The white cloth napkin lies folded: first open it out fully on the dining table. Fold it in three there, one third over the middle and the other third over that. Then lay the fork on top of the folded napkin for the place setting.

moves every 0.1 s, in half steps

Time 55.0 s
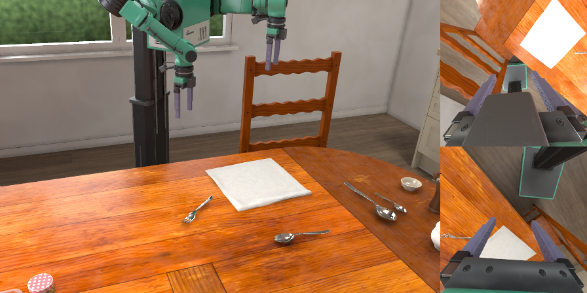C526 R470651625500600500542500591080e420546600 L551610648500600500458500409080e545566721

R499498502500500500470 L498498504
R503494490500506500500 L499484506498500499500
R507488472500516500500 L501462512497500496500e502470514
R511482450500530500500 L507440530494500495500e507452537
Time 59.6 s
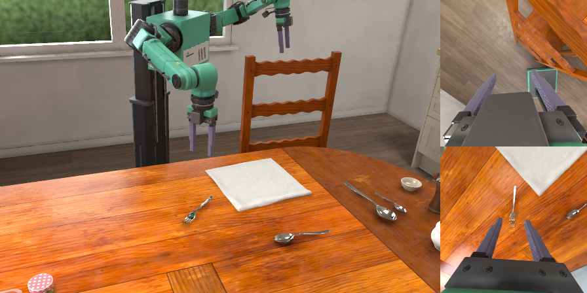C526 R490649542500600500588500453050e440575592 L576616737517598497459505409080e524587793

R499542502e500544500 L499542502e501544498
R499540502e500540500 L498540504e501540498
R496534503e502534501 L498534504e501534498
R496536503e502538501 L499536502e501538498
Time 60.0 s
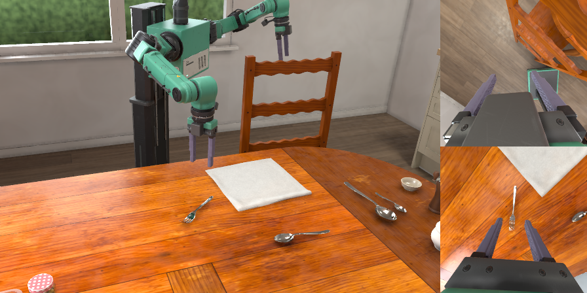C526 R490658542500600500588500453050e440584592 L576625737517598497459505409080e524596793

R499540502e502544501 L499540502e503544499
R499538502e502542501 L497540501e504544497
R499538502e500542500 L499540502e503542499
R499536502e500540500 L499538502e501538498
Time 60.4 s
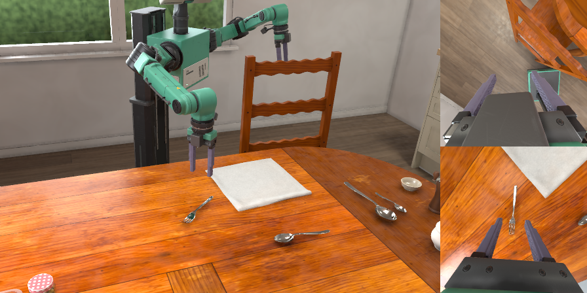C526 R490667542500600500588500453050e440593592 L576634737517598497459505409080e524605793

R497536501e502538501 L499536502e501536498
R497540501e502540501 L497540501e501540498
R499540502e500540500 L497542501e501542498
R499534502e500536500 L499536502e501538498
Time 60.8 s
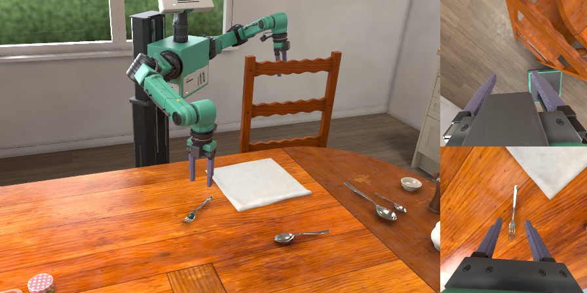C526 R490676542500600500588500453050e440602592 L576643737517598497459505409080e524614793

R498532504e502534501 L499532502e501534498
R498536504e502538501 L499536502e501538498
R499538502e502542501 L499540502e501542498
R499540502e500544500 L499542502e501544498
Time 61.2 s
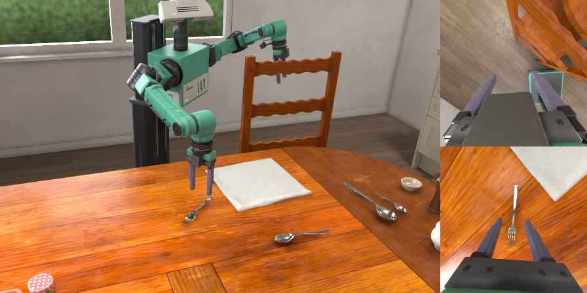C526 R490684542500600500588500453050e440610592 L576651737517598497459505409080e524622793

R499538502e500542500 L497538501e503542499
R497532501e500536500 L497532501e504538497
R497522501e502530501 L499524502e504532497
R497514501e502520501 L498514504e504522497
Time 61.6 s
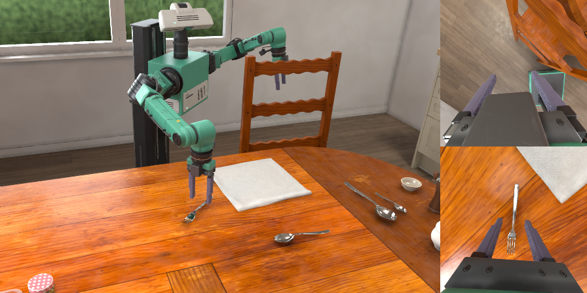C526 R490692542500600500588500453050e440618592 L576658737517598497459505409080e524631793

R499504502e502510501
hold
hold
hold
hold
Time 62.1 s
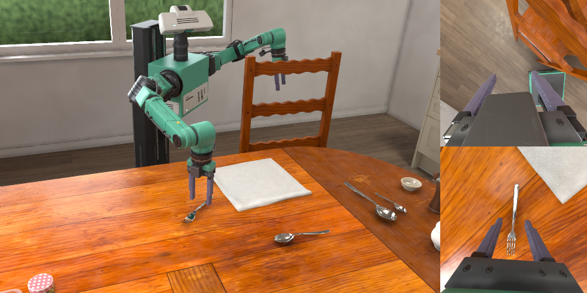C526 R490692542500600500588500453050e440620592 L576659737517598497459505409080e524632792

R499502502
R499506502
R499508502
R497510501
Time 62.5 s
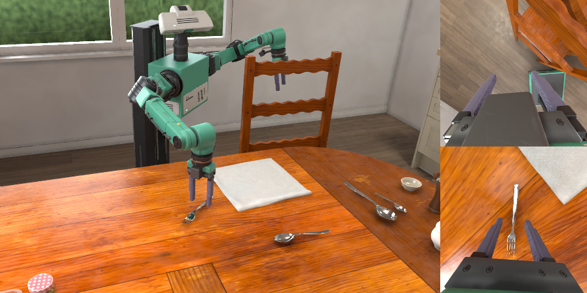C526 R490694542500600500588500453050e440620592 L576659737517598497459505409080e524632792

R497510501
R499510502
R499510502
R499510502
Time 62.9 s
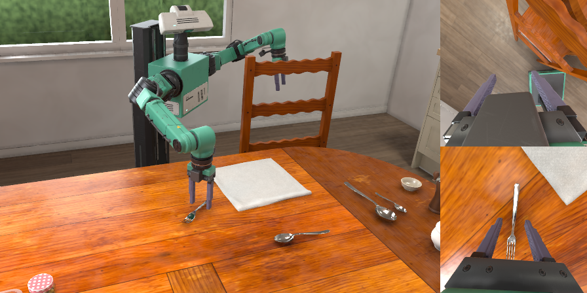C526 R490696542500600500588500453050e440621592 L576659737517598497459505409080e524632792

R499510502
R499510502
R497510501
R496510503
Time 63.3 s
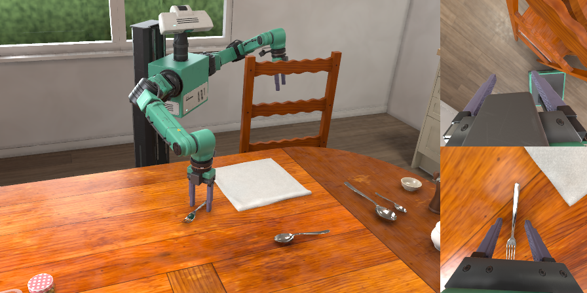C526 R490699541500600500588500453050e441622592 L576659737517598497459505409080e524632792

R498510504
R499510502
R499498502
hold
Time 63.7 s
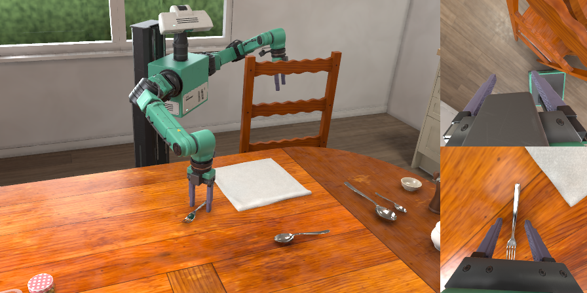C526 R490699542500600500588500453050e441622592 L576659738517598497459505409080e524632792

hold
hold
hold
hold
R497498501500500500460
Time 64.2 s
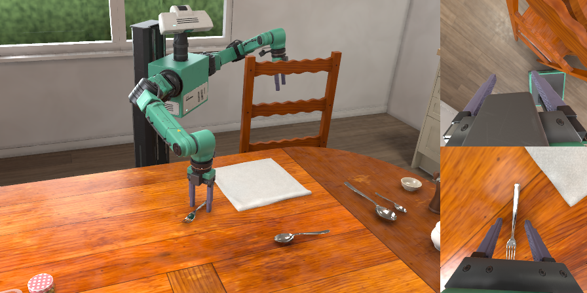C526 R490699542500600500588500453050e441622592 L576659737517598497459505409080e524632792

R497498501500500500460
R499498502498500499460
R499498502498500499486
hold
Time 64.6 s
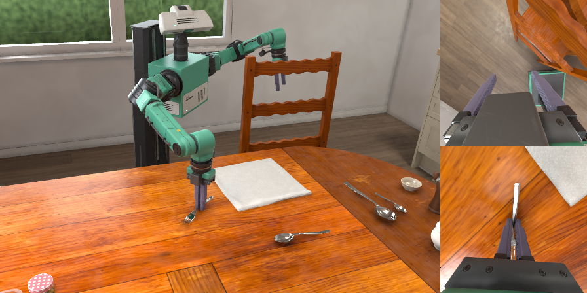C526 R490699542500600500588500453007e440622592 L576659737517598497459505409080e524632792

hold
hold
hold
R500498500
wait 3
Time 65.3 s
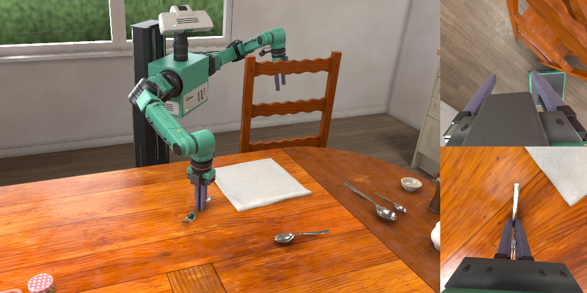C526 R490699541500600500588500453007e441622592 L576659737517598497459505409080e524632792

R484478501500508500500
R468460502500516500500
R454462502500524500500
R443476503501530503500e454516504
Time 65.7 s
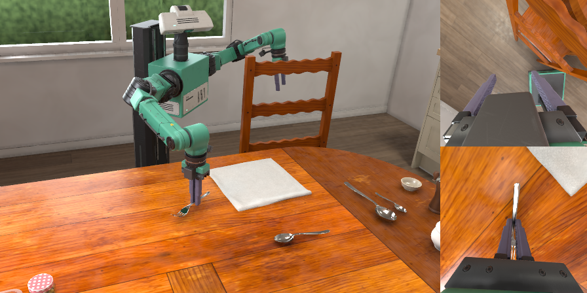C526 R484693541501600499583499444007e434621593 L576659737517598497459505409080e524632792

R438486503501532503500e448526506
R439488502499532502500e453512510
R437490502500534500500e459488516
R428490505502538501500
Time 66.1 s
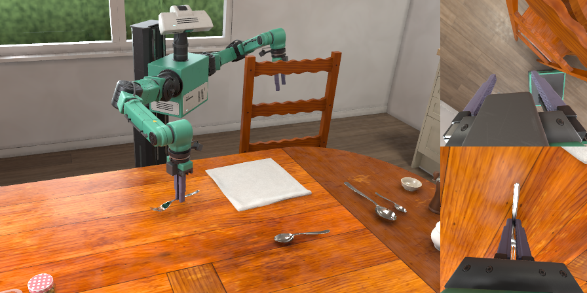C526 R472691541501600500567499425007e423623595 L576659737517598497459505409080e524632792

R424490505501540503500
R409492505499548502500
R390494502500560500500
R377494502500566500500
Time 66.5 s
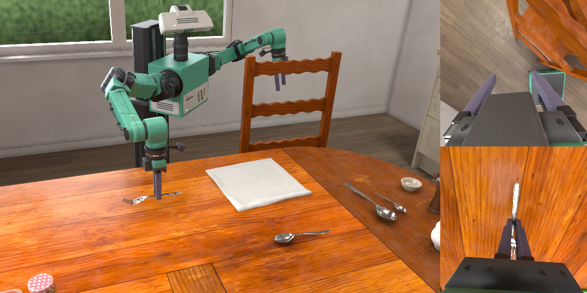C526 R452690541501600499535499406005e415615602 L576659737517598497459505409080e524632792

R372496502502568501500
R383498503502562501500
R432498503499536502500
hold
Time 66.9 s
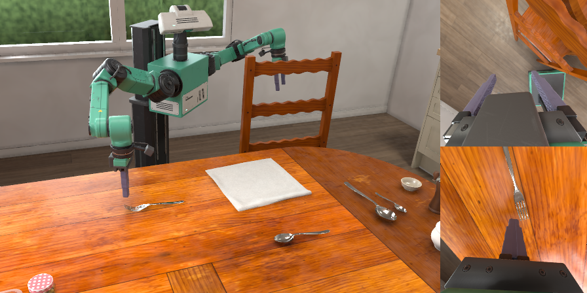C526 R430689542501600499494499400000e408611609 L576659737517598497459505409080e525632792

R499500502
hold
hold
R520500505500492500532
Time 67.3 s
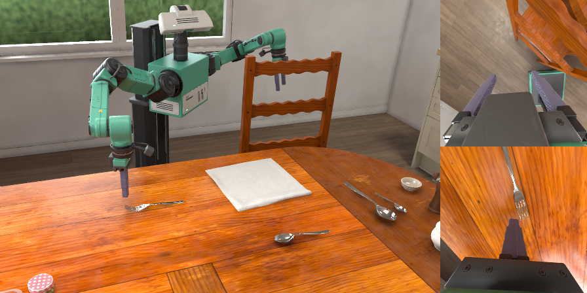C526 R430689542500600499494499400000e408610608 L576659737517598497459505409080e525632792

R545502508500482500500
R569504509500472500500
R583504512500464500500
R585506512500464500500
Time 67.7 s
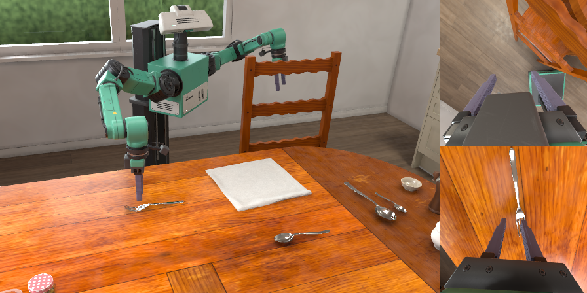C526 R444690543500600499513499401032e411611606 L576659737517598497459505409080e525632792

R577506511500468500500
R562504510501474498500
R546500507501480498500
R524500505
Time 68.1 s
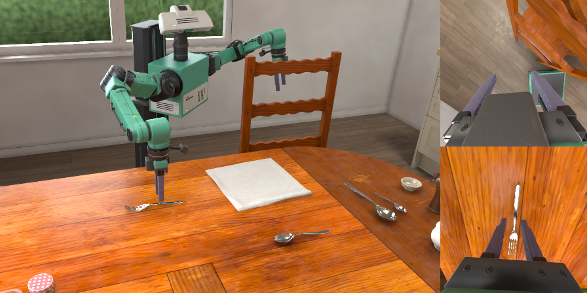C526 R458692545500600500533500406032e416615601 L576659737517598497459505409080e524632792

hold
hold
hold
R501514498500498500494
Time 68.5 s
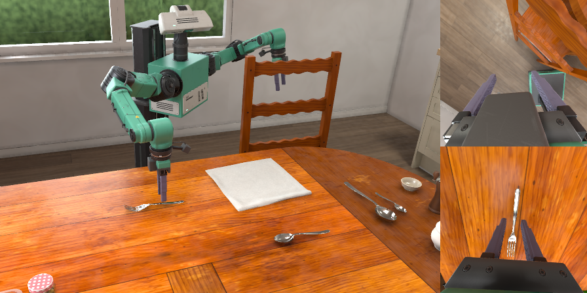C526 R459692545500600500534500406032e416615601 L576659737517598497459505409080e524632792

R504530497
R501534498
R499528502
R498516504
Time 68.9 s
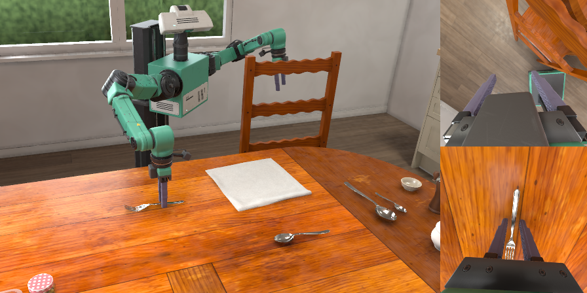C526 R459698545500600500535500406026e417618599 L576659737517598497459505409080e524632792

hold
hold
hold
R499498502500500500474
hold
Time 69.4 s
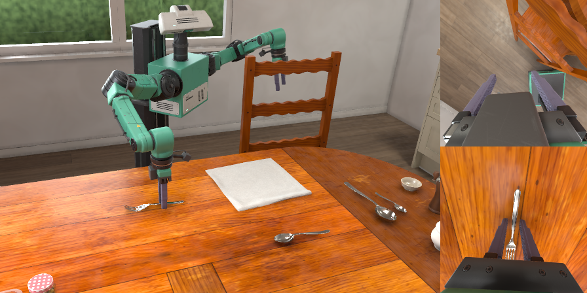C526 R459699545500600500535500406026e417618599 L576659737517598497459505409080e524632792

hold
hold
hold
hold
R487482500500508500500
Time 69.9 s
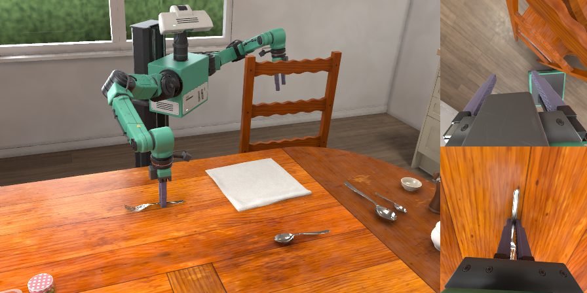C526 R459699545500600500534500406008e417618599 L576659737517598497459505409080e524632792

R467466499500516500500
R436466500498530499500
R407476499498546499500
R389484499500554500500
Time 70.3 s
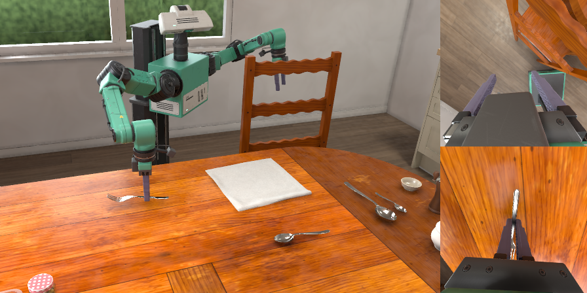C526 R443693544501600499508499400008e412612605 L576659738517598497459505409080e524632792

R383488499502558501500
R381492498502560501500
R381494498499560502500
R381498498499558502500
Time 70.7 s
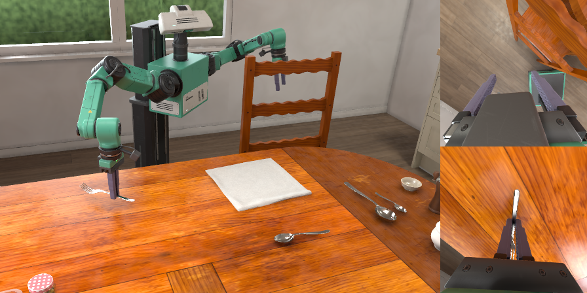C526 R418692544501600500463500407008e406609611 L576659737517598497459505409080e525632792

R381500498499558502500
R383502499500558500500
R385504498500556500500
R390508498501554503500
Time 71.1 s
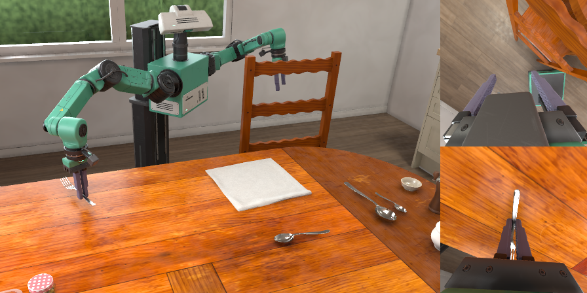C526 R392693543501600500427501431008e403613612 L576659737517598497459505409080e525632792

R396512498501552503500
R405514498499546502500
R419514498499540502500
R450518498499526502500
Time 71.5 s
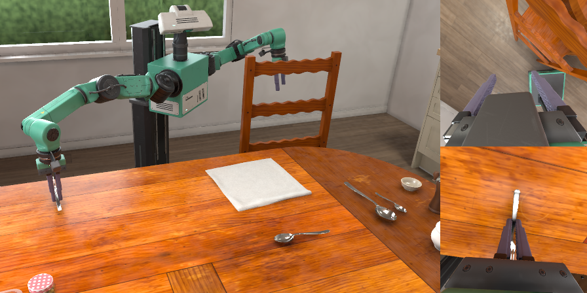C526 R373696542501600500409501459008e402624609 L576659737517598497459505409080e524632792

R480522499
R496514500501502503500
hold
hold
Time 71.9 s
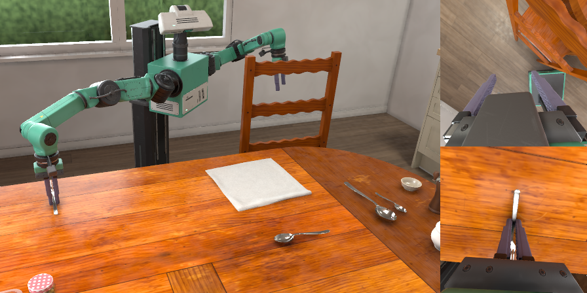C526 R372699542500600500408500461008e402628607 L576659737517598497459505409080e524632792

hold
R499500502500500500540
R499500502500500500540
R502498501498500499540
R499498502498500499519
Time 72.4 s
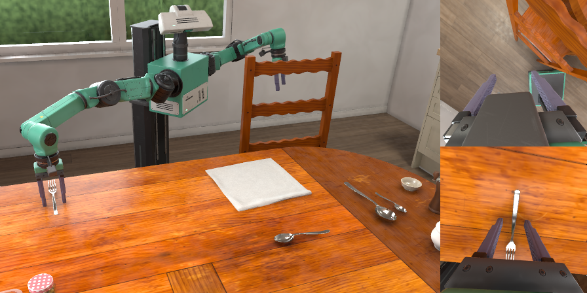C526 R372699542500600500408500461048e402627607 L576659737517598497459505409080e525632792

R499498502
hold
hold
hold
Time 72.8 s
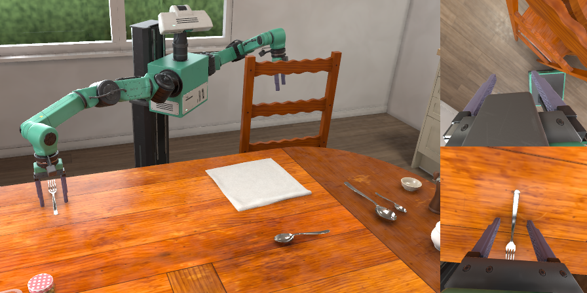C526 R372699542500600500408500461060e402627608 L576659737517598497459505409080e525632792

R501484503
R501462503
R513450511
R540450519
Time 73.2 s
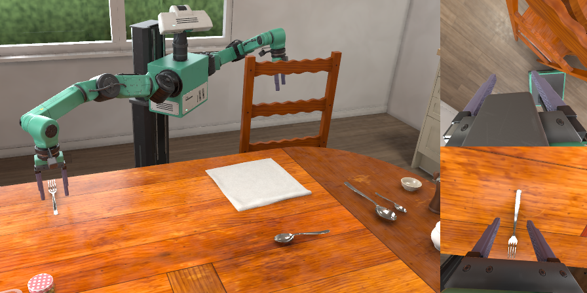C526 R374692543500600500408500461060e402622609 L576659737517598497459505409080e525632792

R573462529500500500500
R601478536
R618492537
R623498535
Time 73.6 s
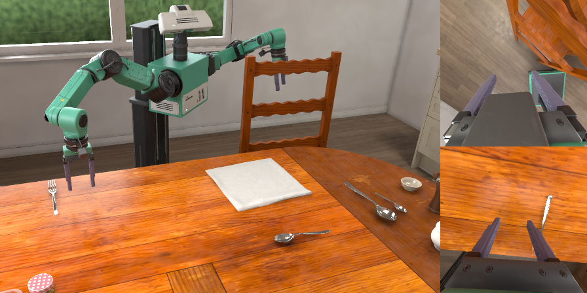C526 R396688550499600499408499461060e403605618 L576659738517598497459505409080e525632792

R624500534
R622500533
R623500531
R624500529
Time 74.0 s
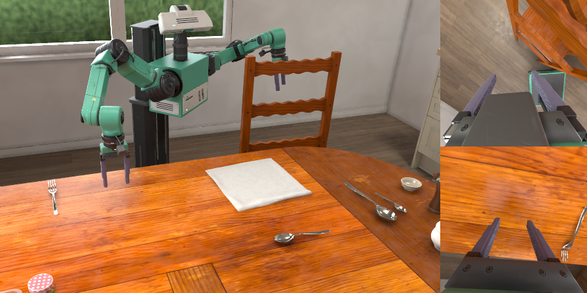C526 R423688557499600499408499460060e409596621 L576659737517598497459505409080e525632792

R623500526e520492487
R624500525501500498500e505512480
R625500523e513514473
R622498524
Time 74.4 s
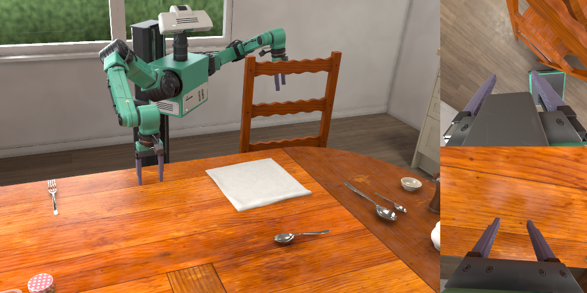C526 R450688562499600500408499460060e413596617 L576659737517598497459505409080e525632792

R622498524
R624498525
R623500526
R621500526
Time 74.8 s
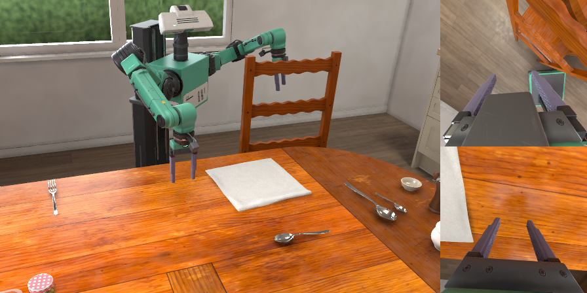C526 R477688567499600500408499460060e425596609 L576659737517598497459505409080e524632792

R620498527
R622498528e574512471
R621498530e579518474
R620498532e579522479
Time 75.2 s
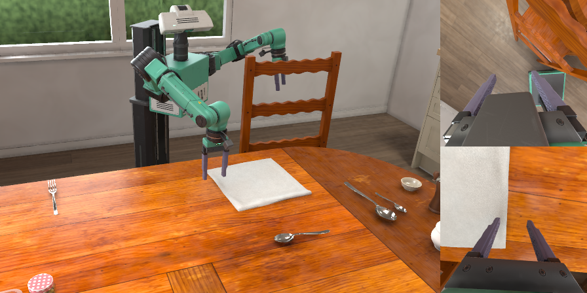C526 R503688574499600500408499460060e442598603 L576659737517598497459505409080e524632792

R617502535e580532481
R613510537e578542482
R603516535e576542490
R591520533e573538500
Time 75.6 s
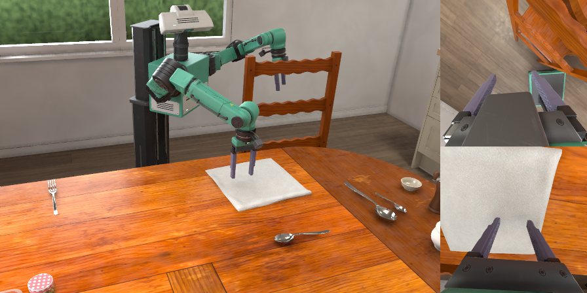C526 R527691582499600500408499460060e459606600 L576659738517598497459505409080e524632793

R575518528e565530507
R558514522
R536508513
R515502505
